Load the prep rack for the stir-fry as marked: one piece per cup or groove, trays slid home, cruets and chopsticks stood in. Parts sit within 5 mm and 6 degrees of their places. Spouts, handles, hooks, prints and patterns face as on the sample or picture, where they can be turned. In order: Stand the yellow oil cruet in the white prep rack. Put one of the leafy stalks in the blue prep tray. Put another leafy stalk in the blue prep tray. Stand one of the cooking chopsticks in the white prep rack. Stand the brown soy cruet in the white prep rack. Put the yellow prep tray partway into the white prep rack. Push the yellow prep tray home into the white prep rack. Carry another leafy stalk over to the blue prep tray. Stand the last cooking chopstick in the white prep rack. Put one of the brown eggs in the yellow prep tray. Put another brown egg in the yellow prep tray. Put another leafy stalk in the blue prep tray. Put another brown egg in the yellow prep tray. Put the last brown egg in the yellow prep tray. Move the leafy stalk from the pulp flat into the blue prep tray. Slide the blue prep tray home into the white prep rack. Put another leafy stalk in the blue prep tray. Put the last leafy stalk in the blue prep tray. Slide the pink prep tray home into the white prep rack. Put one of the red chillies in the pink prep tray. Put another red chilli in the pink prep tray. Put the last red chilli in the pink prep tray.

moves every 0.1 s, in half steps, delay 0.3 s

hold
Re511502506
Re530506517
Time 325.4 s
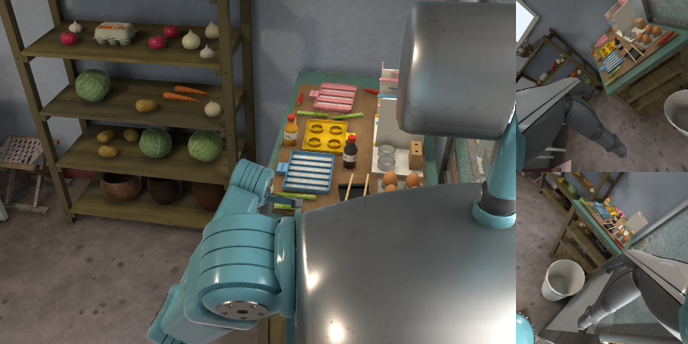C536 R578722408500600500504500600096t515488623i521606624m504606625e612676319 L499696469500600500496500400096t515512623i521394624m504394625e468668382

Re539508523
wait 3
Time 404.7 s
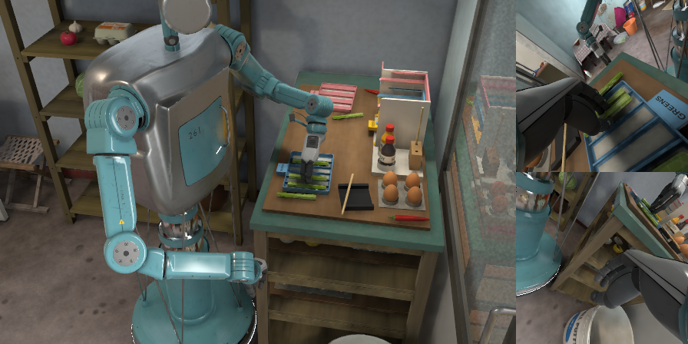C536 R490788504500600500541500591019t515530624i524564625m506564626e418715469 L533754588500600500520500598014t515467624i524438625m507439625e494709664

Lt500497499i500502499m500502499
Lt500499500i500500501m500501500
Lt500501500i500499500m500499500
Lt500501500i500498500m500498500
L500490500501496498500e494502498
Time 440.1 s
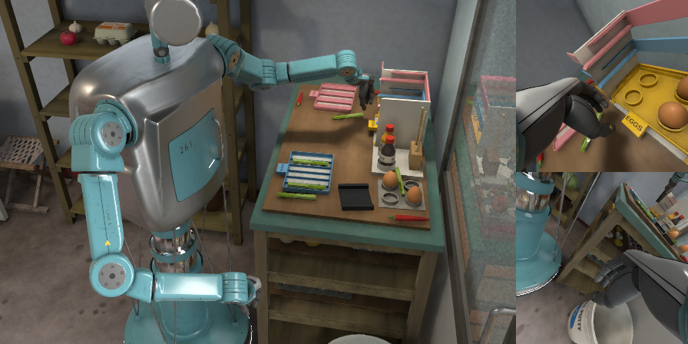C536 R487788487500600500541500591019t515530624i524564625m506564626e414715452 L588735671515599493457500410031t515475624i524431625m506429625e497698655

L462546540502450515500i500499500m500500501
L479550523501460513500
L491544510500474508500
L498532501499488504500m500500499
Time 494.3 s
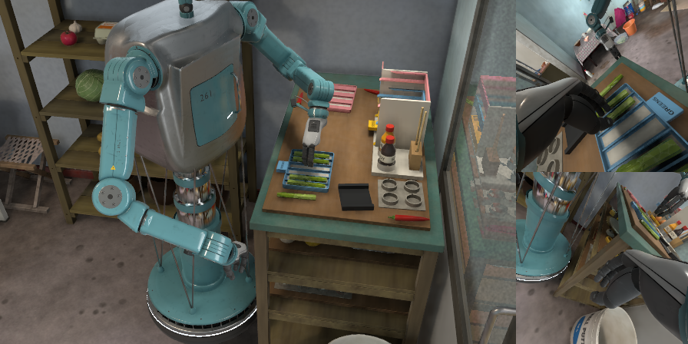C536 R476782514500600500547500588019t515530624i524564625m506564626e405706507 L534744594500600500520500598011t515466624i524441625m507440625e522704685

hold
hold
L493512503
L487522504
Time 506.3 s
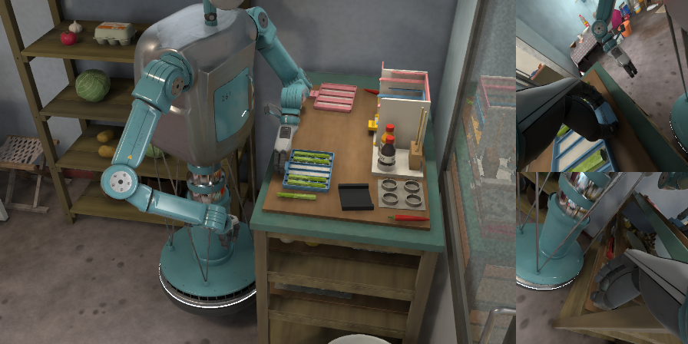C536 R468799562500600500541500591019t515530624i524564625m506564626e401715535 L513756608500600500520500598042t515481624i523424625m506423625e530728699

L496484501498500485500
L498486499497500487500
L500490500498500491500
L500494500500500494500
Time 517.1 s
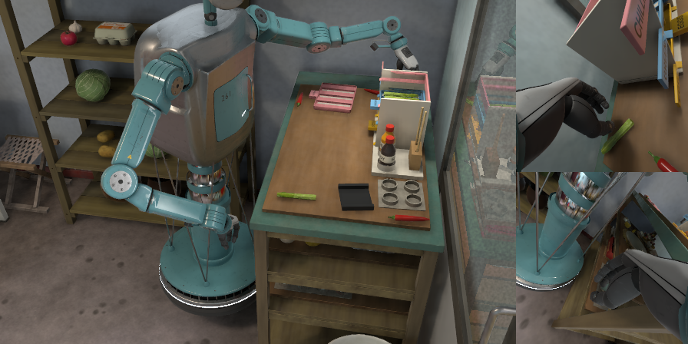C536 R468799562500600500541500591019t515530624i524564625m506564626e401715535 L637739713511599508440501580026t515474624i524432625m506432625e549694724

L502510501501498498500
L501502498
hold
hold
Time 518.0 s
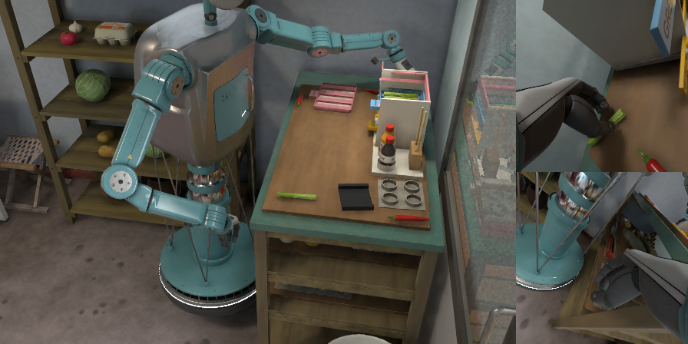C536 R468799562500600500541500591019t515530624i524564625m506564626e401715535 L638750715511599509435500576026t515474624i524432625m506432625e550697721

L500516500t500496500i500505500m500505500
Lt500496500m500505500
Lt500496500i500505500m500505500
Lt500496500i500505500m500505500
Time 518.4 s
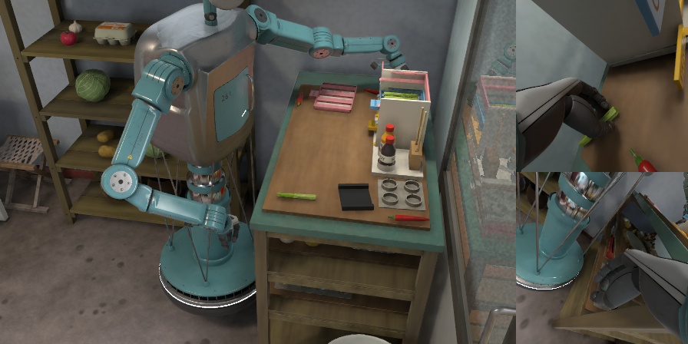C536 R468799562500600500541500591019t515530624i524564625m506564626e401715535 L638756715510599509435500576026t515473624i524433625m506433625e551697718

Li500505500m500505500
Lt499500500i500501500m500501500
Lt500495498i499501499m500502498
Lt501491498i499502499m500503498
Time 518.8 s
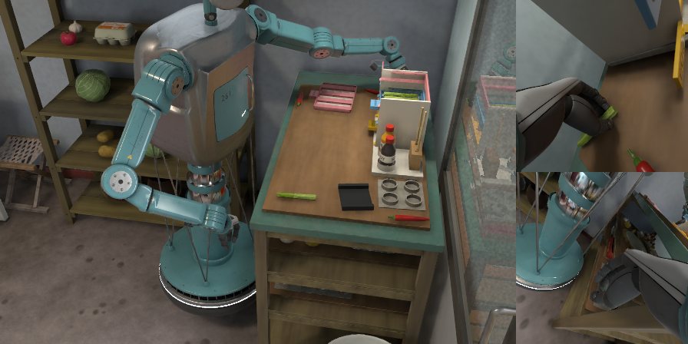C536 R468799562500600500541500591019t515530624i524564625m506564626e401715535 L638757715510599509435500576016t516470624i524438625m506438626e551697718

L500496500
L499476498500502500500i500504499
L497452495500506500500t500493498m499504499
L490424489500514500500
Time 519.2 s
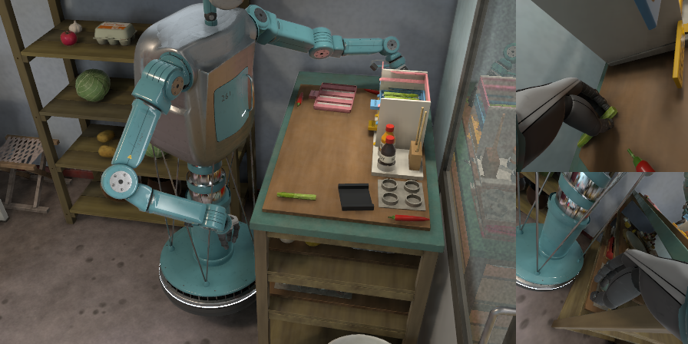C536 R468799562500600500541500591019t515530624i524564625m506564626e401715535 L638757715510599509435500576014t516468624i524439625m507439625e551697718

L480404480500522500500i499504499
L472398472500526500500
L470398467500526500500
L466400464500524500500
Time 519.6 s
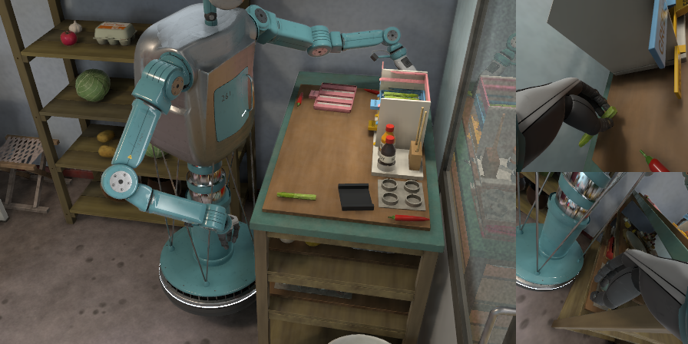C536 R468799562500600500541500591019t515530624i524564625m506564626e401715535 L637744713511599508441500581013t515468624i524440625m506439626e550697721

L463400461499526502500
L459404454498528501500
L459410445498528501500
L456426432499528502500
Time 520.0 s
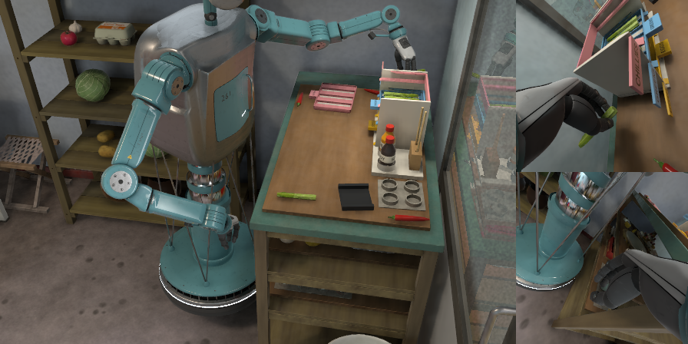C536 R468799562500600500541500591019t515530624i524564625m506564626e401715535 L630722706513599507457499590013t515468624i524440625m506440626e548693727

L456444418500530500500
L459472406500530500500
L462496401499528502500
L465518399498526501500
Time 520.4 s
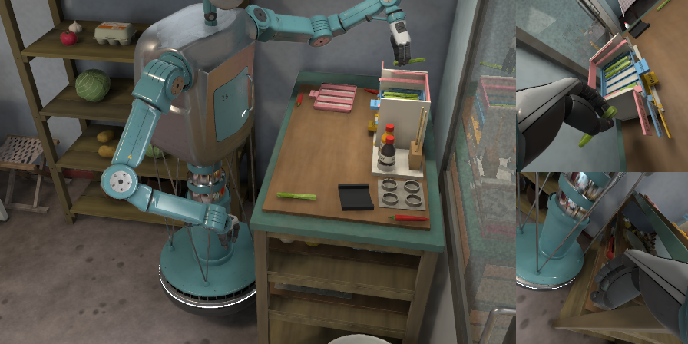C536 R468799562500600500541500591019t515530624i524564625m506564626e401715535 L620704693514599504477499597013t515468624i524440625m506440626e550689726

L468534404498526501500
L471552416499528502500
L478566428500526500500
L486578443498522499500
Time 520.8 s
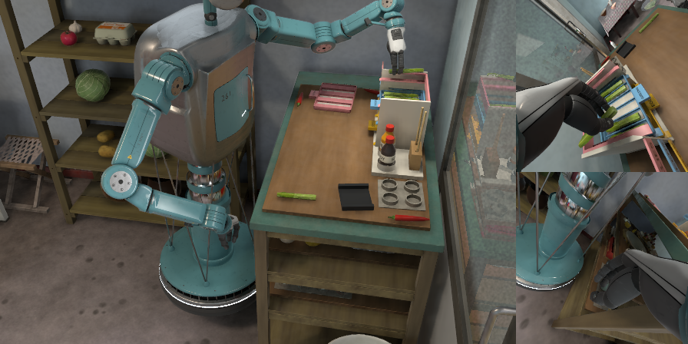C536 R468799562500600500541500591019t515530624i524564625m506564626e401715535 L612705671514599501497499600013t515468624i524440625m506440626e553692719

L491578456498518499500
L497562474500512500500
L501540490
L500520500
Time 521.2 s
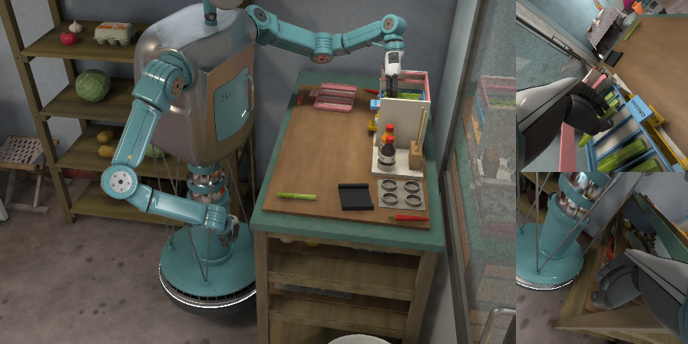C536 R468799562500600500541500591019t515530624i524564625m506564626e401715535 L608720656513599498516500599013t515468624i524440625m506440626e553699712

hold
hold
hold
L501502502
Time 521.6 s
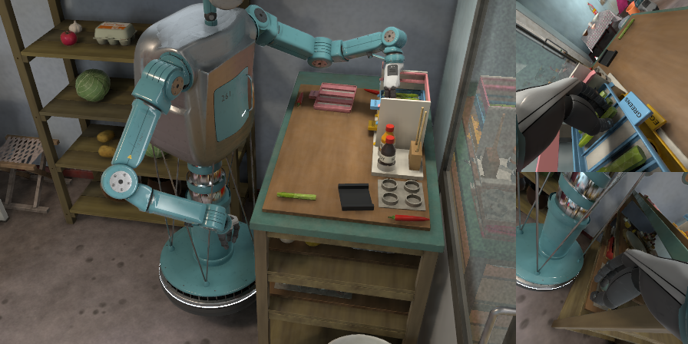C536 R468799562500600500541500591019t515530624i524564625m506564626e401715535 L608727654513599498519500598013t515468624i524440625m506440626e552703710

L501500504500502500500t500495498i500502499
Lt500498500i500501500m500501500
Lt500501500i500499500m500499500
L499500502t500501500m500498500
Lt500502500i500498500m500498500
Lt500502500i500497500m500497500
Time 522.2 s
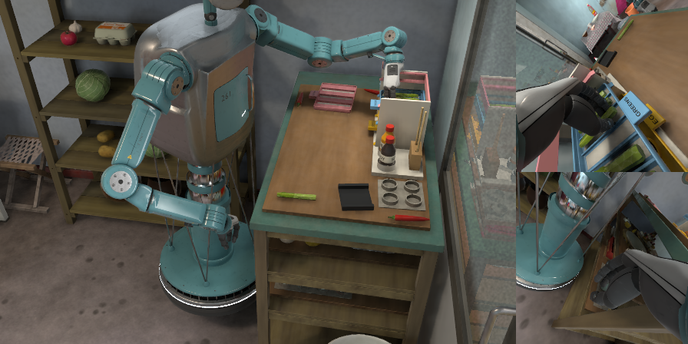C536 R468799562500600500541500591019t515530624i524564625m506564626e401715535 L608727655513599497520500598014t515469624i524439625m506439626e552703710

Lt500503500i500496500m500497500
Li500496500
Lt500501500i500496500
hold
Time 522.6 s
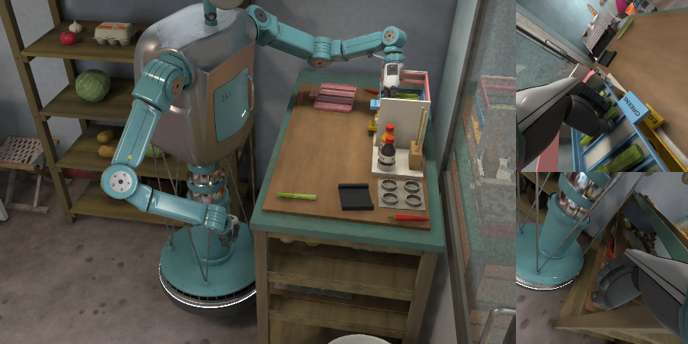C536 R468799562500600500541500591019t515530624i524564625m506564626e401715535 L608727655513599498520500598019t515471624i524438625m506437626e551703710

L500498500m500499500
L493480502i500501500
L484460506t500502500i500498500m500497499
L464448519
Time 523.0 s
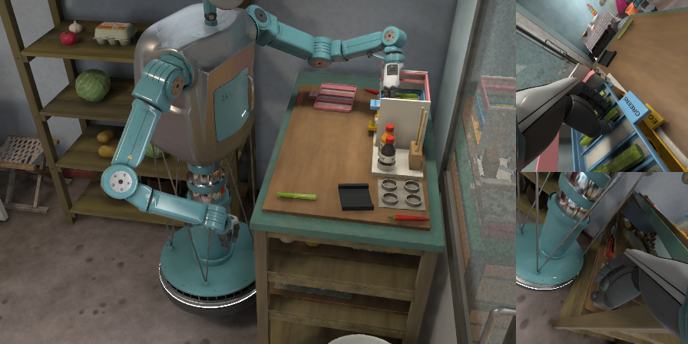C536 R468799562500600500541500591019t515530624i524564625m506564626e401715535 L608727655513599498520500598023t515473624i524433625m506435626e551703710

L443450528499500502500
L428470520501500504500
L424494498500498506500
L424518467502498509500
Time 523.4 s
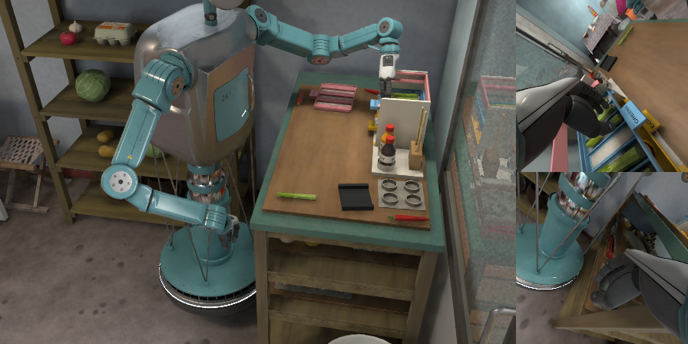C536 R468799562500600500541500591019t515530624i524564625m506564626e401715535 L602718658514599498520500598027t515474624i524432625m506432625e551702713

L429534442502500509500
L439548426500500508500
L451558421500500508500
L462564419500500506500
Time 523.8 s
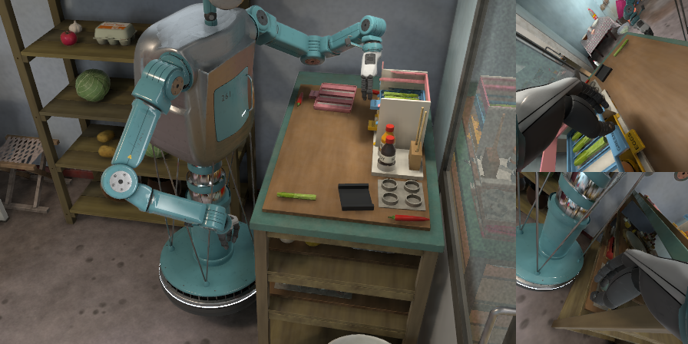C536 R468799562500600500541500591019t515530624i524564625m506564626e401715535 L586718655509600499519499598028t515475624i524431625m506432625e545705720

L468564419500500506500
L471564422500500506500
L476562427501498504500
L482548445499498504500
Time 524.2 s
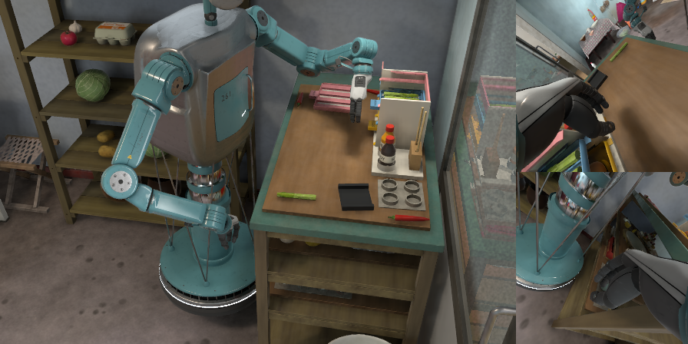C536 R468799562500600500541500591019t515530624i524564625m506564626e401715535 L575731637504600500519500598028t515475624i524431625m506432625e543713712

L489532464499500502500
L494518482
hold
hold
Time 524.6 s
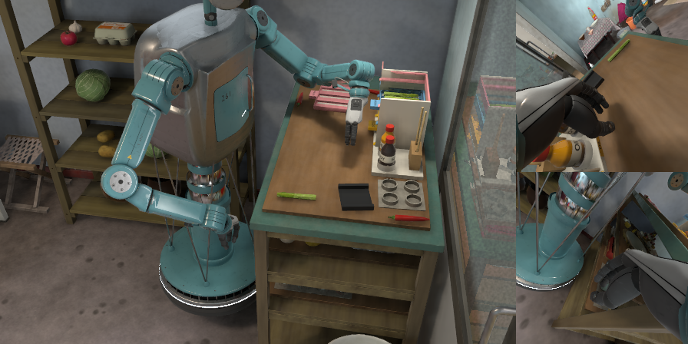C536 R468799562500600500541500591019t515530624i524564625m506564626e401715535 L570743624500600500518500598028t515475624i524431625m506432625e541719702

hold
R500496500 L499496502
R500486500e500488500 L500484500e501484502
R501472498e499474502 L500470500e501464504
R501460498e499462502 L500458500e502448507
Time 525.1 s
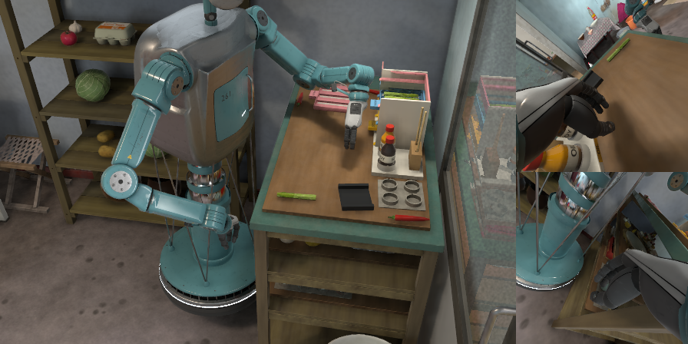C536 R468799562500600500541500591019t515530624i524564625m506564626e401715535 L570744622500600500518500598028t515475624i524431625m506432625e540720701

R500450500e496456501 L499450502e502444507
R500448500e496454501 L500448500e502444507
R500456500e497458503 L500454500e499448504
R500458500e497460503 L500456500e497450503
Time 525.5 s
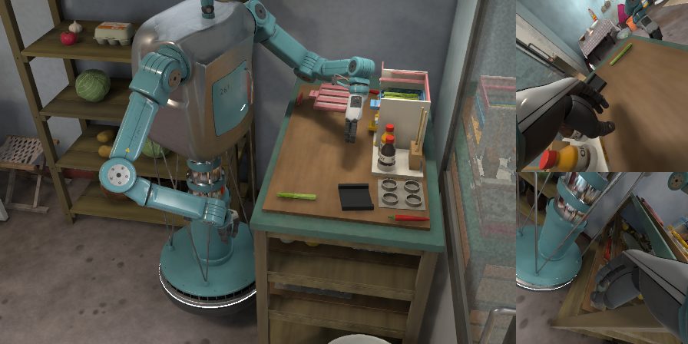C536 R469792562501600500541500591019t515530624i524564625m506564626e400710535 L570737622501600500518500598028t515475624i524431625m506432625e541713701

R499458502e497460503 L500460500e497452503
R499460502e497462503 L500462500e497454503
R500462500e498464506 L500462500e496456501
R500460500e498462506 L500460500e496454501
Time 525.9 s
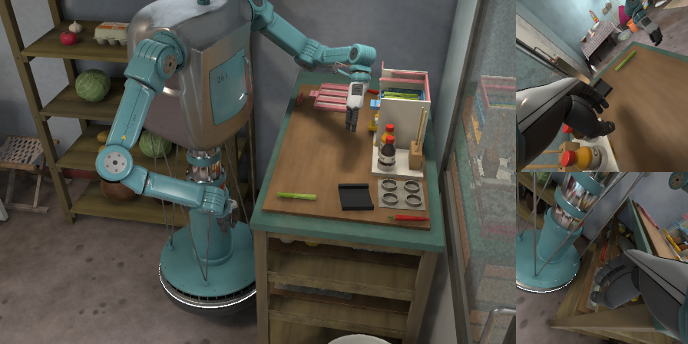C536 R469782562500600500541500591019t515530624i524564625m506564626e400700535 L570726622501600500518500598028t515475624i524431625m506432625e541701702

R500458500e499460504 L500460500e498452501
R500462500e499462504 L500462500e498454501
R500464500e500464506 L500464500e498456501
R500472500e502468509 L501472498e496458501
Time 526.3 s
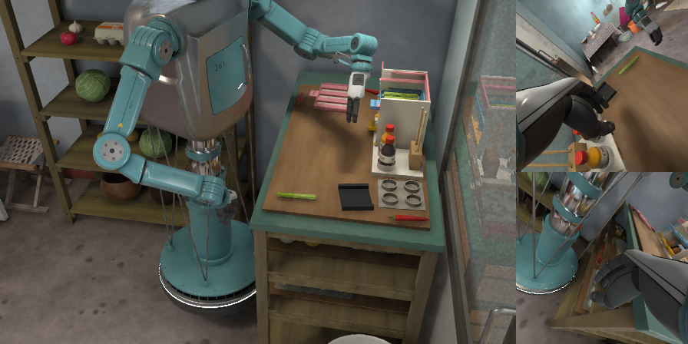C536 R468773562500600500541500591019t515530624i524564625m506564626e399692536 L570717622500600500518500598028t515475624i524431625m506432625e540691702

R500484500e502478507 L500486500e496470501
L500498500
R500500500
hold
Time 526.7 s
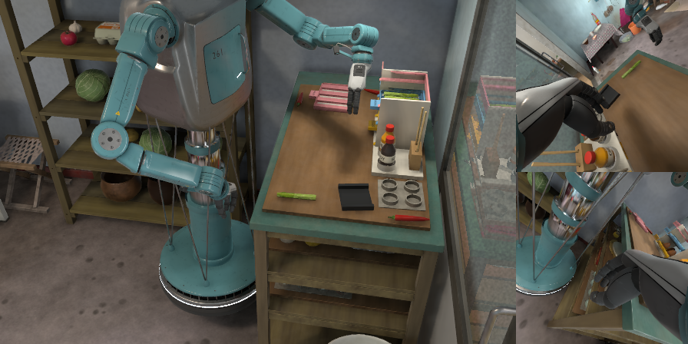C536 R468766562500600500541500591019t515530624i524564625m506564626e400684538 L570711622501600500518500598028t515475624i524431625m506432625e540681703

hold
hold
B501495500
B505483500
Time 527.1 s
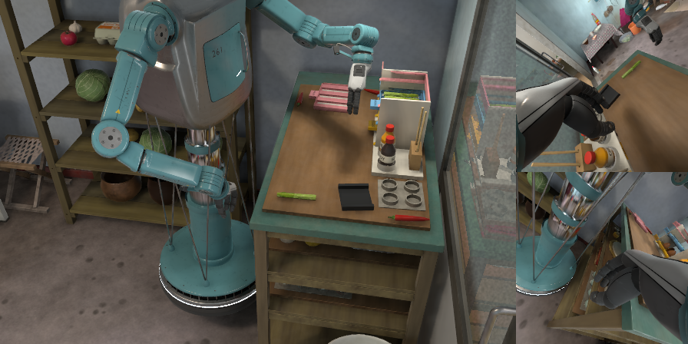C536 R468766562500600500541500591019t515530624i524564625m506564626e400683538 L570711622500600500518500598028t515475624i524431625m506432625e539680703

B510469500
B513460500
B513460500
B510468500
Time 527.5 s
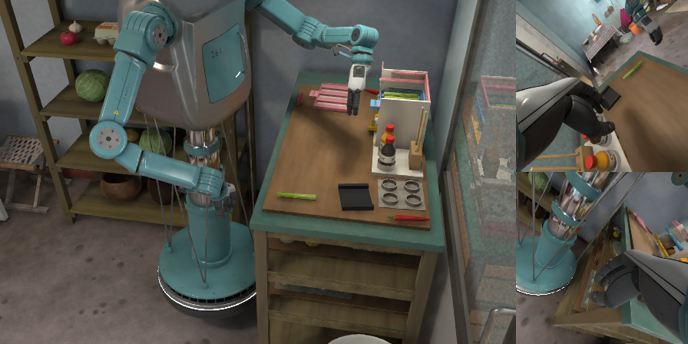C536 R467766558500600500541500591019t515530624i524564625m506564626e399683535 L569711618500600500518500598028t515475624i524431625m506432625e539680700

B505484501
hold
hold
hold
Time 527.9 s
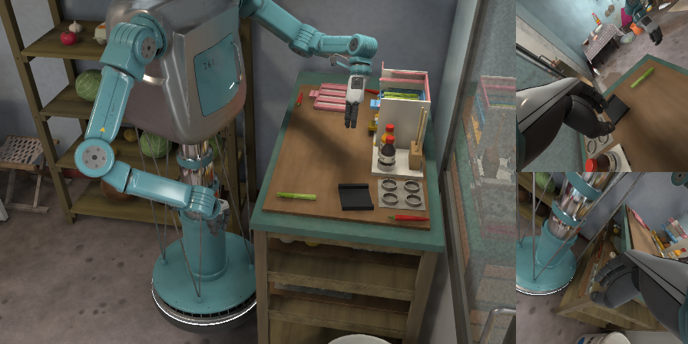C536 R464766541500600500541500591019t515530624i524564625m506564626e395683518 L565711600501600500518499598028t515475624i524431625m506432625e535680682

hold
hold
hold
L488512491
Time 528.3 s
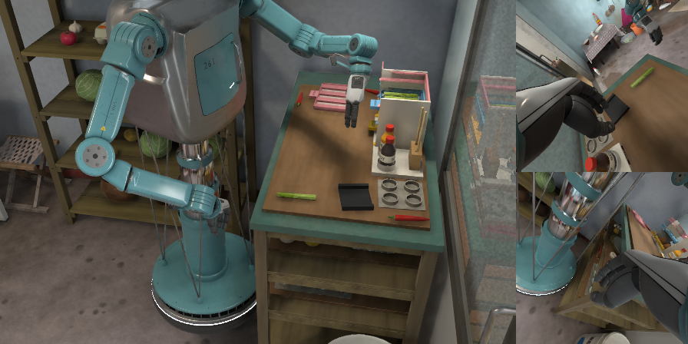C536 R464766542500600500541500591019t515530624i524564625m506564626e395683517 L565711602500600500518500598028t515475624i524431625m506432625e535680682

L471526476
L453540458
L441548449500498500500
L433552442
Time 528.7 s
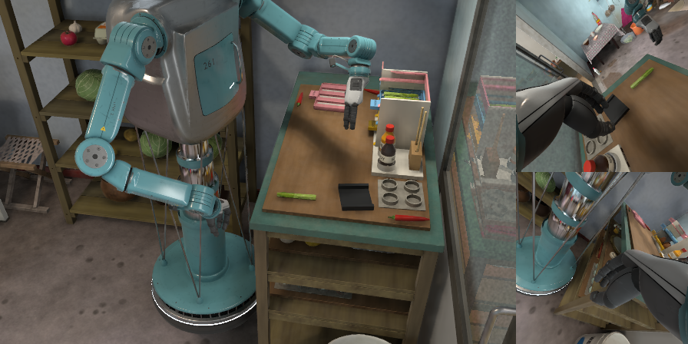C536 R464766542500600500541500591019t515530624i524564625m506564626e395683517 L564713600500600500518500598028t515475624i524431625m506432625e534680682

L429554439
L429554439
L429554439
L429554439500498500500
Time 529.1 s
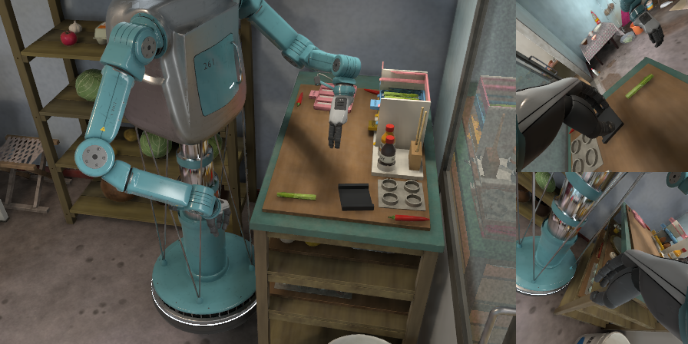C536 R464766541500600500541500591019t515530624i524564625m506564626e395683517 L551723589500600500517500599028t515475624i524431625m506432625e529686676

L431554440
L443562451
L458568464498500499500
L478560482
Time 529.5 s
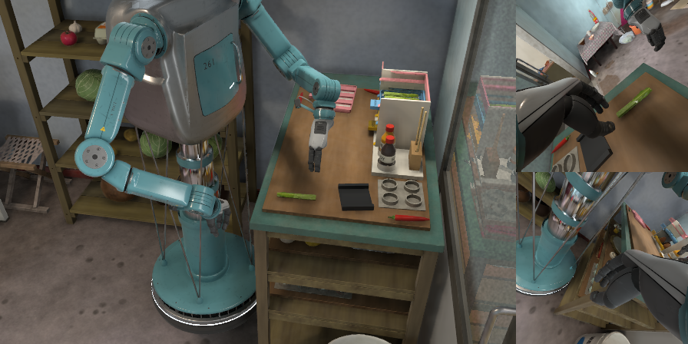C536 R464766541500600500541500591019t515530624i524564625m506564626e395683517 L535735576500600501516499599028t515475624i524431625m506432625e522693667

L493544494
L498524499
hold
L500500500
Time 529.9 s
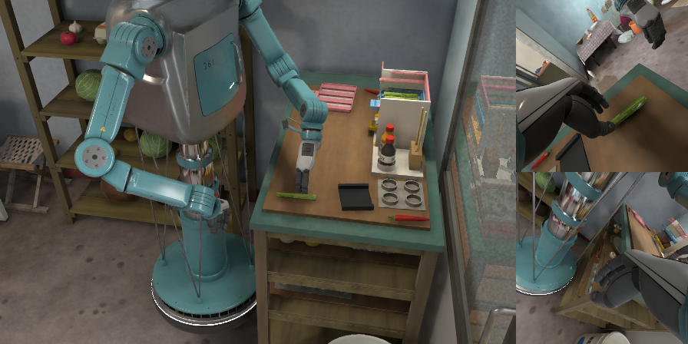C536 R464766541500600500541500591019t515530624i524564625m506564626e395683517 L528748569500600500516500599028t515475624i524431625m506432625e515696661

hold
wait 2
L500514500499498502500
L500528500499496502500
L502530501
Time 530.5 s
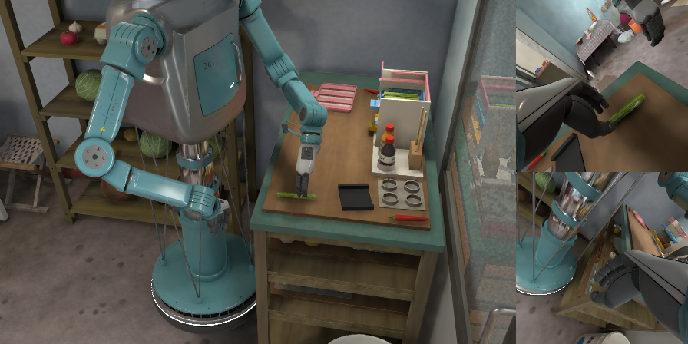C536 R464766541500600500541500591019t515530624i524564625m506564626e395683517 L528750569500600500516500599028t515475624i524431625m506432625e514697660

L502526501t500497500i500502500m500502500
L500516500t500494500i500504500m500504500
Li500504500
Lt500495500i500504500m500504500
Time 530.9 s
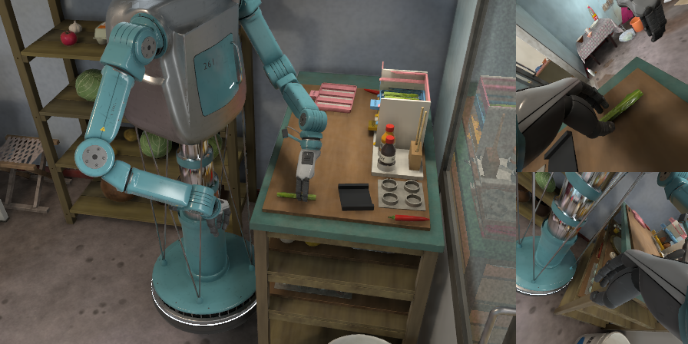C536 R464766541500600500541500591019t515530624i524564625m506564626e395683517 L528755569499600500515500599028t515475624i524431625m506432625e513697660

Lt500496500i500504500m500504500
Lt500496500i500504500m500504500
Lt500501500i500505500m500499500
Lt501497499i500501500m500501500
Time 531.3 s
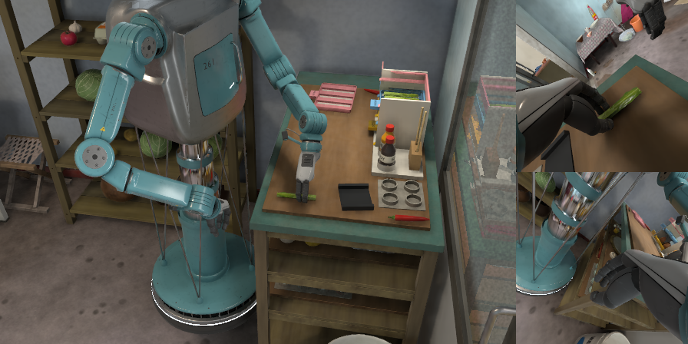C536 R464766541500600500541500591019t515530624i524564625m506564626e395683517 L528757569499600500515500599018t515469624i524436625m506436625e512697659

Lt501492498i500502499m500502499
Lt501490497m500503499
Li499503499m500504499
Li499504499
